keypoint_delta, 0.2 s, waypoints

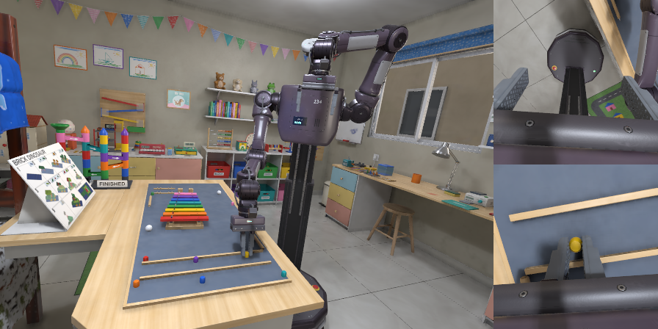R 43 451 735, 6 97 -25, -97 0 -24, 14. L 247 -39 905, 0 100 0, -96 0 27, 110. Base. Camera 484, 2 20 98, 100 -10 0

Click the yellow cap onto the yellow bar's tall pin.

R484482515484500494511500503 L500500500501500500501500500 B500500500
